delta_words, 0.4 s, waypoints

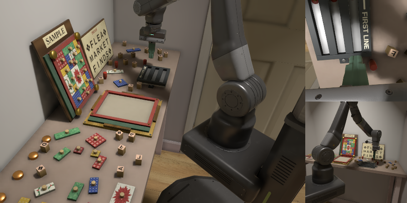R 30 493 1050, 0 100 -1, -98 0 20, 0. Camera 575, 4 58 81, 100 -7 0

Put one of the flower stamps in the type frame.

R right 31 up 6 away 68 ccw 19 open 31
